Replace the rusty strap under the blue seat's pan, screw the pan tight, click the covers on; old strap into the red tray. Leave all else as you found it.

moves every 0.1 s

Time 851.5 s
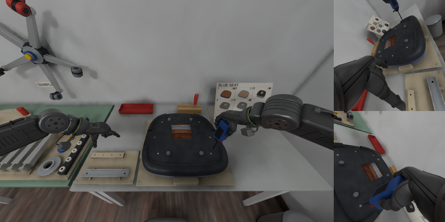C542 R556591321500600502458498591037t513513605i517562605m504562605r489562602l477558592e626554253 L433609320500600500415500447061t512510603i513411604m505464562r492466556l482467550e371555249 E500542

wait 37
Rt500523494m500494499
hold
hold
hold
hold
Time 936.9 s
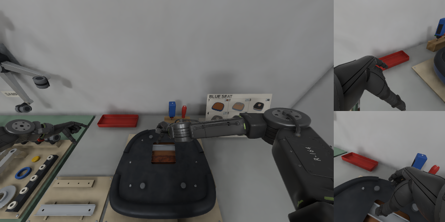C542 R489619336450587499497499600064t512497605i516582605m503565602r489570601l477574592e585564301 L390618336550586498496500400061t512510603i513411604m505464562r492466556l482467550e370557244 E500542

Rt500492499i496508499m502465466r502457464l506456482
Rt500494499m502479466r502471460l504463463
Ri499502499m502492479l502483461
Rm500498491l500497478
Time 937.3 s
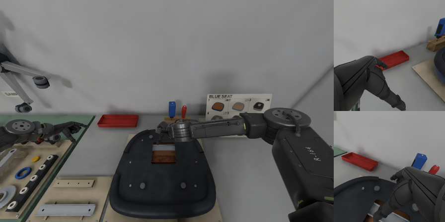C542 R489618336450587499497499600059t512490603i513587605m505537565r491534560l482532555e585564301 L390618336550586498496500400061t512510603i513411604m505464562r492466556l482467550e370557244 E500542

Rm500499496l500501493
Rm500500498r500500498l501500498
hold
Rr500500498l500500498
B498496500
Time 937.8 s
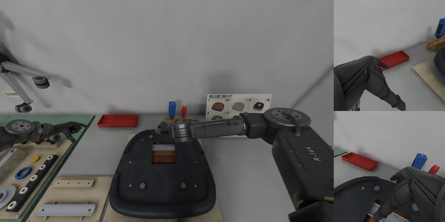C542 R489619336450587499497499600059t512490603i513585605m505537562r491533557l482533551e585564301 L390619336550586498496500400061t512510603i513411604m505464562r492466556l482467550e370557244 E500542

Rr500500498 B493488500
Rl500500499 B487478500
B482468500
B477460500
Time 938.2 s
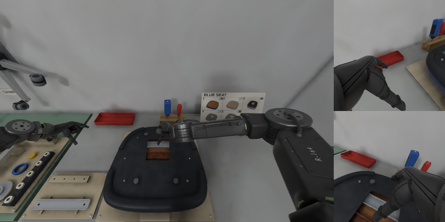C542 R490618335450587499497499600059t512490603i513585605m505537562r491533556l482533550e584564302 L391619336550586498496500400061t512510603i513411604m505464562r492466556l482467550e369557244 E500542

B473453499
B470448499
B469445500
B468443500
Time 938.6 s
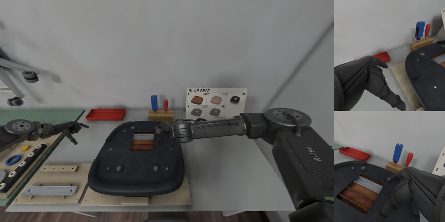C542 R489618336450587499497499600059t512490603i513585605m505537562r491533556l482533550e582564303 L390618336550586498496500400061t512510603i513411604m505464562r492466556l482467550e367557245 E500542

B467443500
B468445499
B471450499
B475455500
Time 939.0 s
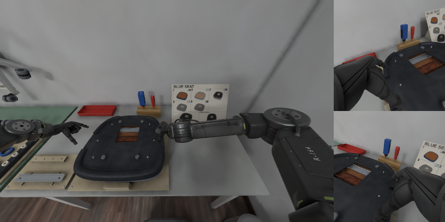C542 R488618336450587499497499600059t512490603i513585605m505537562r491533556l482533550e581564304 L390618337550587498496500400061t512510603i513411604m505464562r492466556l482467550e367558246 E500542

B479462500
B483471500
B489481500
B495490500
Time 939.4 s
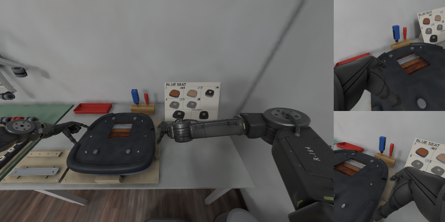C542 R488618336450586499497499600059t512490603i513585605m505537562r491533556l482533550e583565303 L390618337550587498496500400061t512510603i513411604m505464562r492466556l482467550e368558245 E500542

hold
L498501500500500500500
hold
hold
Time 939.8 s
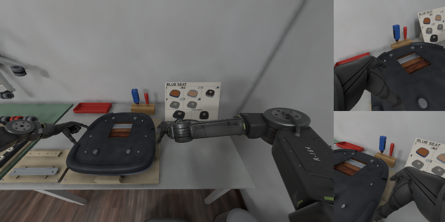C542 R489619336450587499497500600059t512490603i513585605m505537562r491533556l482533550e585564301 L390619336550586498496500400061t512510603i513411604m505464562r492466556l482467550e371557243 E500542

L503497498
hold
hold
hold
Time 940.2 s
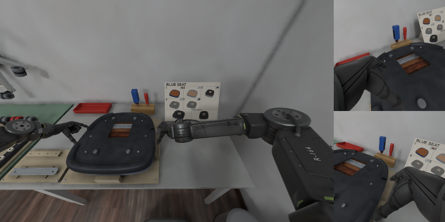C542 R489619336450587499497499600059t512490603i513585605m505537562r491533556l482533550e585564301 L390618336550587498496500400061t512510603i513411604m505464562r492466556l482467550e370557244 E500542

hold
hold
hold
hold
hold
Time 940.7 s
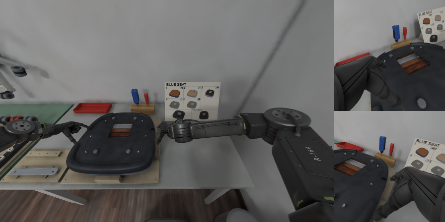C542 R489618336450587499497499600059t512490603i513585605m505537562r491533556l482533550e585564301 L390618336550587498496500400061t512510603i513411604m505464562r492466556l482467550e370557244 E500542

R501500499 L499500499
R500504499 L488503499
R500508499 L474507498
R499513499 L457512498
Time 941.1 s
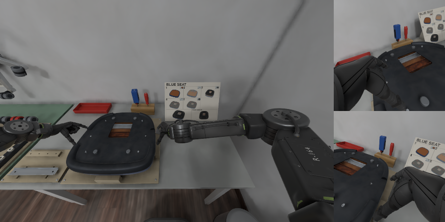C542 R488620336450587499497499600059t512490603i513585605m505537562r491533556l482533550e584565302 L386620336550586498496500400061t512510603i513411604m505464562r492466556l482467550e370558245 E500542

R499516499 L447516498
R499516499 L448515498
R500513499 L457512499
R501508498 L474507499
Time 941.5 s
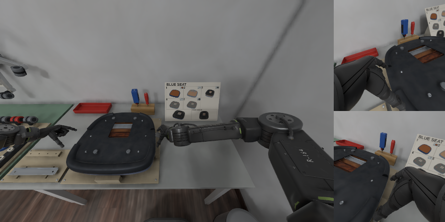C542 R488625336450587499497500600059t512490603i513585605m505537562r491533556l482533550e584569301 L369625336551586498496500400061t512510603i513411604m505464562r492466556l482467550e372560251 E500542

R501503498 L488503499
hold
L500499498
hold
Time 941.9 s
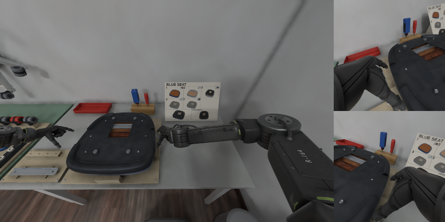C542 R488626336450587499497499600059t512490603i513585605m505537562r491533556l482533550e583570301 L366626336550586498496500400061t512510603i513411604m505464562r492466556l482467550e372561253 E500542

hold
hold
hold
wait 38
R500512499499500500500 L501511499
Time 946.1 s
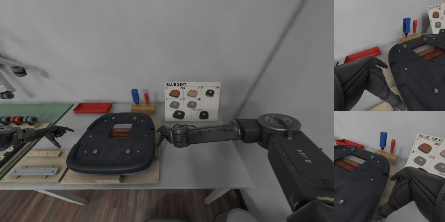C542 R488626336450587499497499600059t512490603i513585605m505537562r491533556l482533550e583570301 L366626336550587498496500400061t512510603i513411604m505464562r492466556l482467550e372561253 E500542

R499525499e494512500 L502524499500499501500
R499535500 L503534499e505518512
R498537500 L503537500e507523512
R499534500 L502534499e507525512
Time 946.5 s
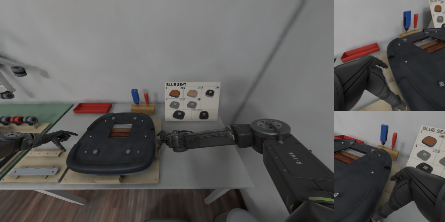C542 R487638336450587498497501600059t512490603i513585605m505537562r491533556l482533550e581575301 L366638336550587498496500400061t512510603i513411604m505464562r492466556l482467550e374566256 E500542

R499528498 L503528498e507520508
R500518498 L503517498e505514504
R500508499 L503508498
R498502499 L505502499
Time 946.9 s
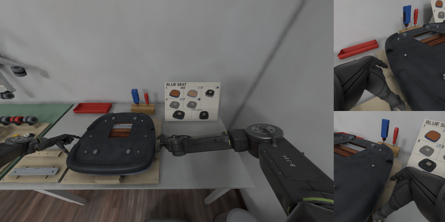C542 R486644336450587498497500600059t512490603i513585605m505537562r491533556l482533550e579580300 L367644336550587498497500400061t512510603i513411604m505464562r492466556l482467550e375571257 E500542

R495499499 L507499499
R492499499 L509499499
R492499499 L510499499
R493499499i500504499 L508499499e500503495
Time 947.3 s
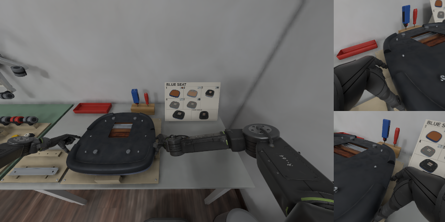C542 R484644336450587498497500600059t510489603i511585605m505537562r491533556l482533550e577581300 L369644336549587498497500400061t510511603i511411603m505464562r492466556l482467550e375570256 E500542

R494499499t502500500i502505499 L508499499t502500500
Lt504500501
Rt505500501i504505499 Lt506500501
R497497499t506500500i505504499 L505497500i505501501
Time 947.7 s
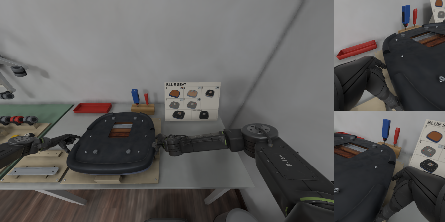C542 R483644336450587498498501600061t508489603i509588603m505537562r491533556l482533550e576581301 L370644336549587498497500400061t508511603i509410603m505464562r492466556l482467550e374571255 E500542

R497493499t508500501i506504500 L505493500t508500501
R498489498t509500501i507503500 L505489499t509500501i506502501
R498486498t510500501 L505486499t511499501i507501501
R498482498t511500501i508502500 L505482499i507501501
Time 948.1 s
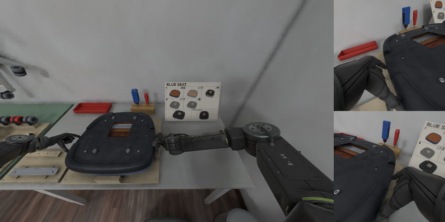C542 R484641336451587498498501600062t508489603i510590603m505537562r491533556l482533550e577580301 L370641336549587498497500400062t509511603i510411603m505464562r492466556l482467550e374569253 E500542

R498481498t512500501 L505481499t512498501i508501501
R497485498t512500501i508501501 L506485500i508502501
R497490498t513500501i508500501 Lt512498501i508504502
Ri508500501 Li508505502
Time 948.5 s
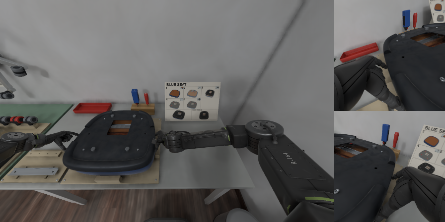C542 R484637336451587498498501600062t509489603i511590603m505537562r491533556l482533550e578577301 L369637336549587498498500400062t510512603i511411603m505464562r492466556l482467550e373567252 E500542

Rt514501501 Lt512497501i507507503
Rt514501501i508500501 L507498499i508508503
Rt514501501 Lt513496501i508509503
R496498498t515502501 Lt513495502i508510503
Ri509500501 Lt513494502i508511503
